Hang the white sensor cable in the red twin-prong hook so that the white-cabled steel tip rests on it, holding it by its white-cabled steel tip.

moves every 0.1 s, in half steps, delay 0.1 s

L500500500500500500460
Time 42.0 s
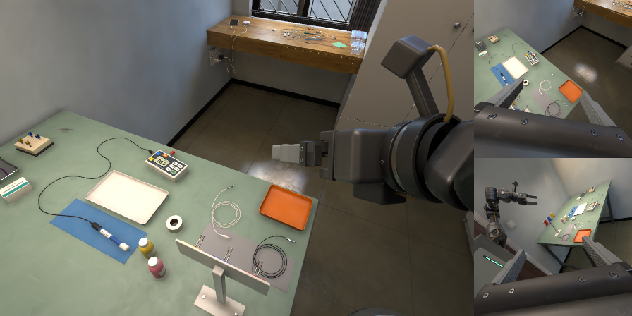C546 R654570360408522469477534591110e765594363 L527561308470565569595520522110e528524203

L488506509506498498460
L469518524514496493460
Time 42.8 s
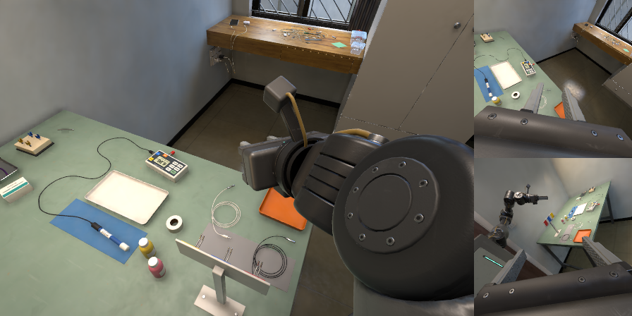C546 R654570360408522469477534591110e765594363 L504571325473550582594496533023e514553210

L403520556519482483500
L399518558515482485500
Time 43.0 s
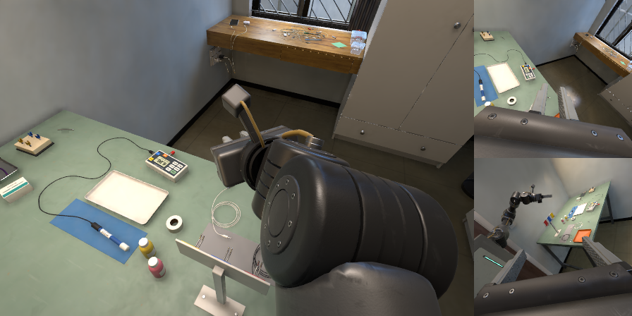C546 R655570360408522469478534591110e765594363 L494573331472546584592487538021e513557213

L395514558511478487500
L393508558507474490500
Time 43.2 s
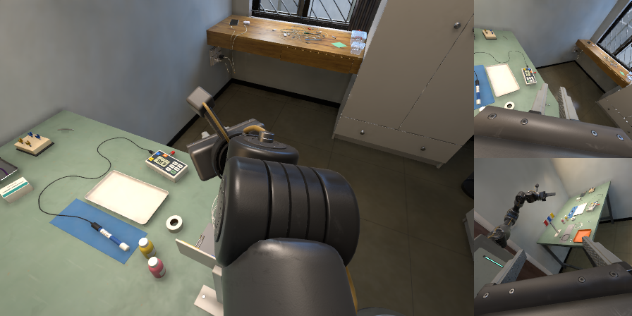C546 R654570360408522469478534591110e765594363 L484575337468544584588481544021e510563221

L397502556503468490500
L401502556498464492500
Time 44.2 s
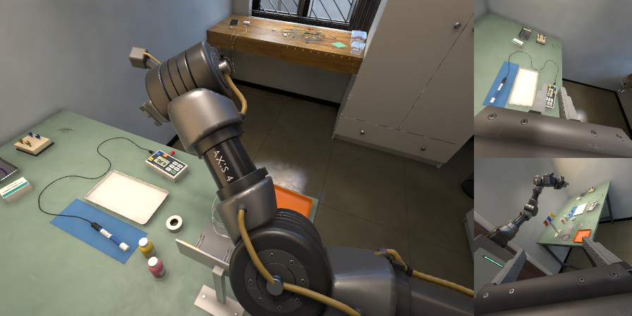C546 R654570360408522469478534591110e765594363 L451580363431560540539485591021e515570279

L520534535490460497500
L534542534490460497500
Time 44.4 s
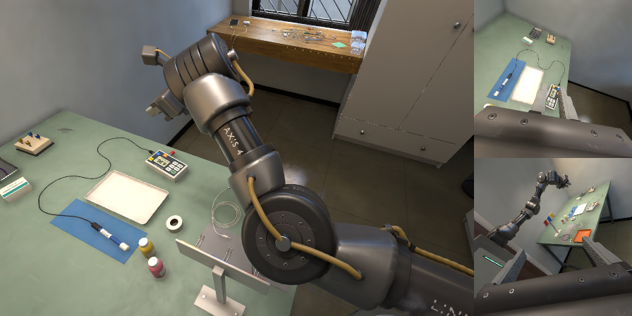C546 R654570360408522469477534591110e765594363 L453583366428562531529487595021e519568288

L548550531492460496500
L558556529492460498500
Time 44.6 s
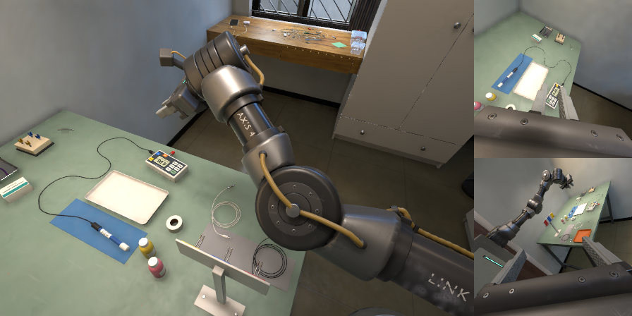C546 R654570360408522469477534591110e765594363 L458588370425564519516490598021e524568296

L570564528492460498500
L576566526494460498500
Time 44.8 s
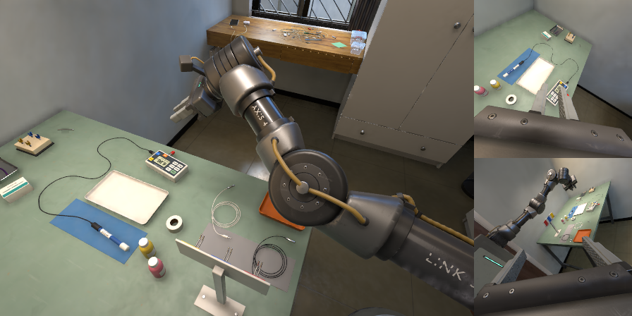C546 R654570360408522469477534591110e765594363 L465595373424565506502493600021e530570304

L583568521496460498500
L587568517494460500500
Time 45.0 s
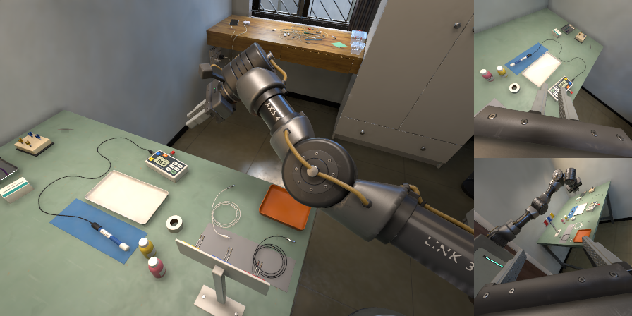C546 R654570360408522469477534591110e765594363 L473602375424565494487494599021e536573311

L591568511494460498500
L593566506496460496500
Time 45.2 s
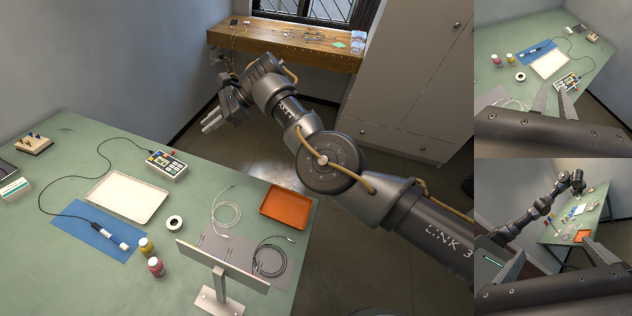C546 R654570360408522469477534591110e765594363 L482609377426565482473496596021e544575317

L582558503496464496500
L570546500496470494500
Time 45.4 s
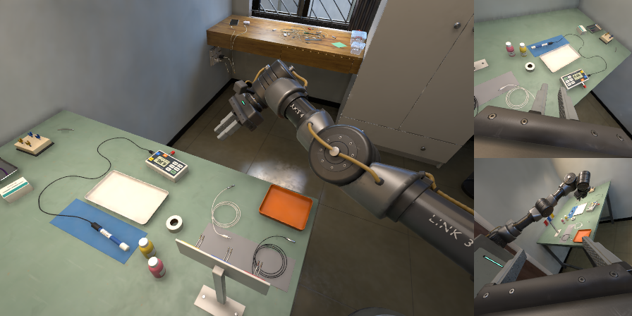C546 R654570360408522469477534591110e765594363 L491615377430566471460498592021e551576322

L550530497498478496500
L528516498500488498500
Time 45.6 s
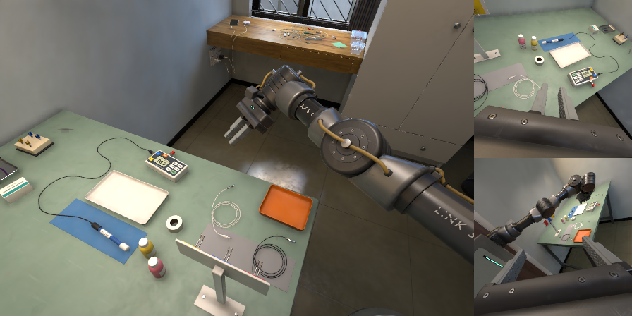C546 R655570360408522469477534591110e765594363 L497619377434567465453500588021e556575325

L510508499500494498500
hold
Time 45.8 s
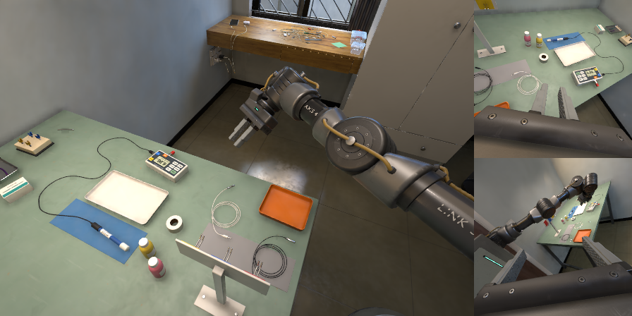C546 R654570360408522469477534591110e765594363 L498620377435567463450500587021e557575326

hold
hold
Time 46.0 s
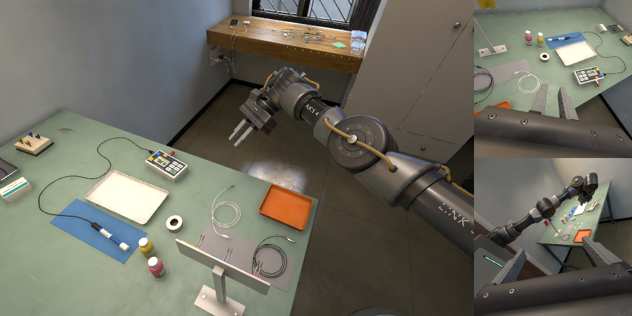C546 R654570360408522469477534591110e765594363 L498620377436567463450500587021e558575326

R500502500 L500502500
R500510500e500510500 L500510498e498512498
R500522500e500524500 L500522498e498524498
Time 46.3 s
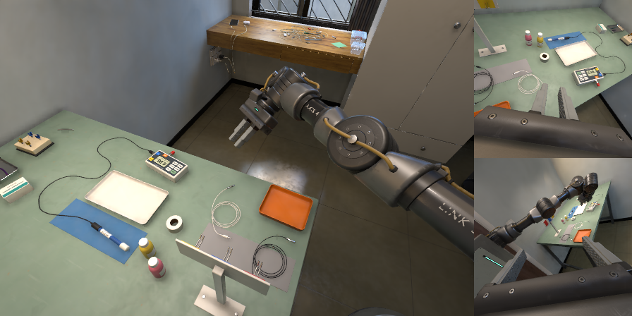C546 R654571360408522469477534591110e765594363 L498621377436567463450500587021e557576326

R500536500e500536500 L500536500e500536500
R500544500e500544500 L500544502e502542500
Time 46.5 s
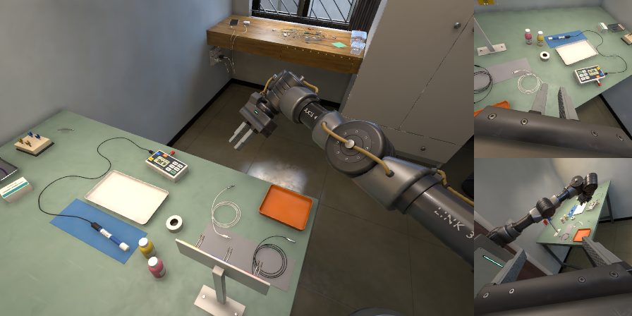C546 R654575360408522469477534591110e765598363 L498624377436567463450500587021e557580326

R500554500e502550498 L500554500e502548500
R500552500e502550498 L500552500e500550500
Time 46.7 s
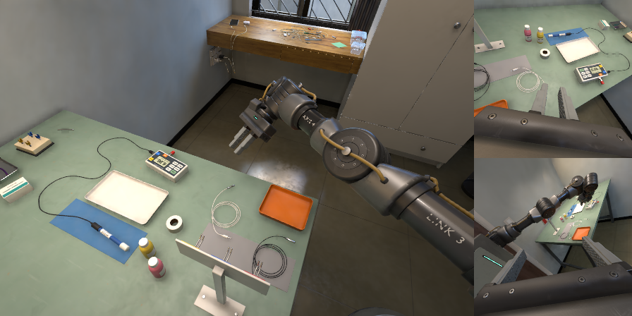C546 R654580360408522469477534591110e765603363 L498630377436567463450500587021e557584326

R500550498e502548498 L500550500e500550500
R500542498e500542500 L500542500e500542500
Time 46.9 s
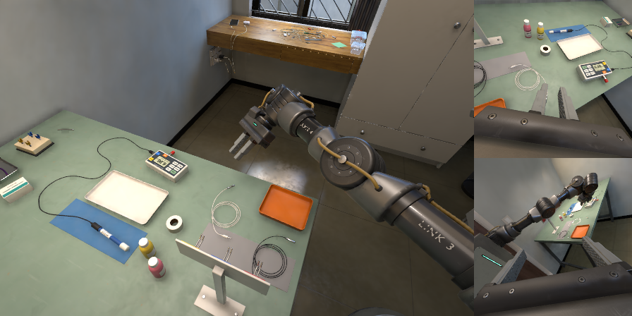C546 R654587360408522469477534591110e765608363 L498636377436567463450500587021e557590326

R500542500e500542500 L500542500e500540500
R500540500e500540500 L500538500e500540500
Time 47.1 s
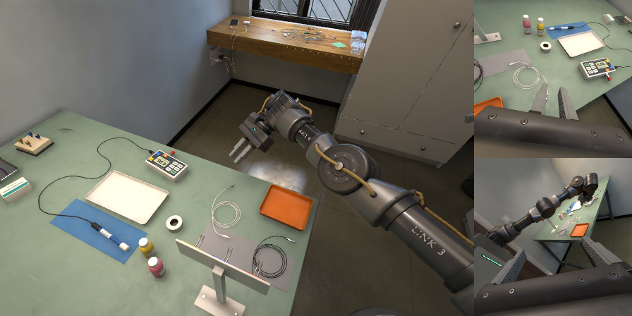C546 R654590360408522469477534591110e765613363 L498639377436567463450500587021e558594326

R500540500e500542500 L500540500e500542500
R500542500e500544500 L500542500e500542500
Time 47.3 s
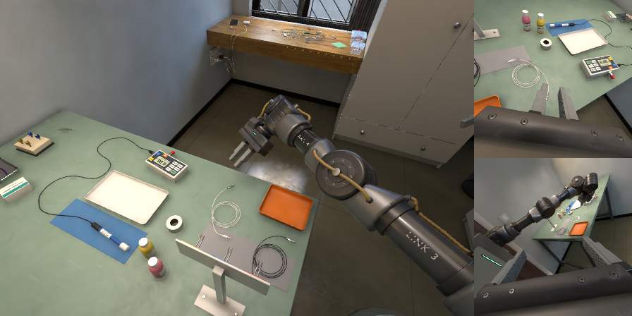C546 R654595360408522469477534591110e765617363 L498645377436567463450500587021e558598326

R500540500e500542500 L500540500e500542500
R500540500e500540500 L500540500e500540500
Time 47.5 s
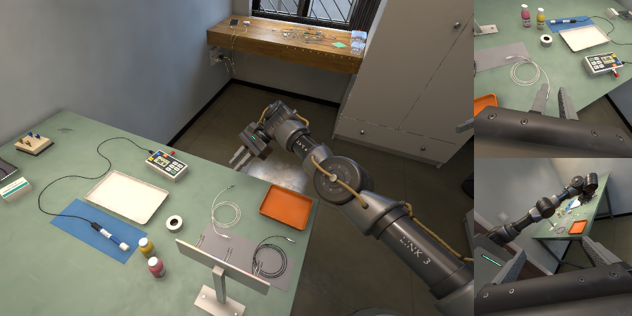C546 R654600360408522469477534591110e765621363 L498649377436567463450500587021e558603326

R500540500e500540500 L500540498e500540500
R500542500e500542500 L500542498e500542500
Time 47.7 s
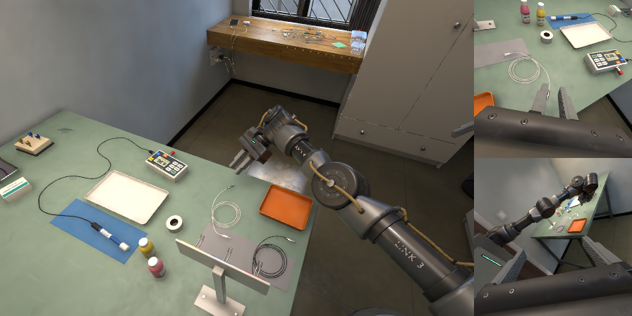C546 R654603360408522469477534591110e765625363 L498652377436567463450500587021e558607326

R500542498e500542500 L500542500e500542500
R500540498e500540500 L500538500e500540500
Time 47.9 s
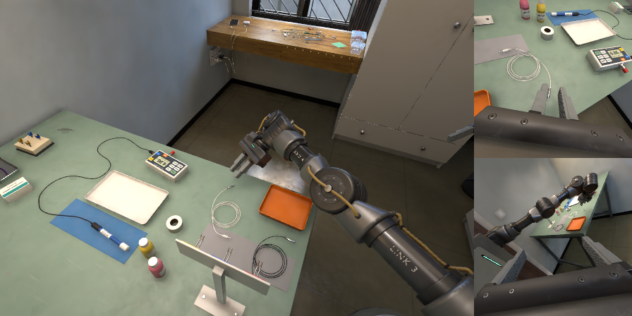C546 R654608360408522469477534591110e765630363 L498657377436567463450500587021e557611326

R500538500e500540500 L500538500e500540500
R500536500e498538502 L500536500e500540500
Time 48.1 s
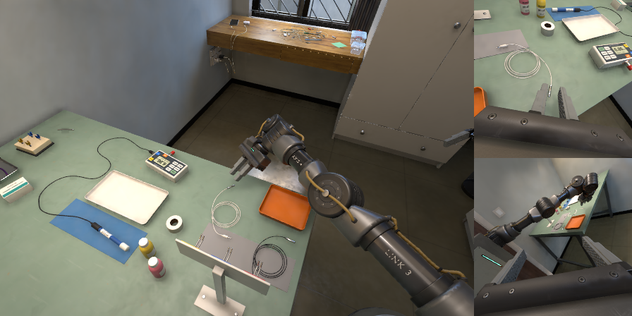C546 R654612360408522469477534591110e765634363 L498661377436567463450500587021e557615326

R500528500e498534504 L500528500e498536500
R500514500e498520502 L500514500e498520500
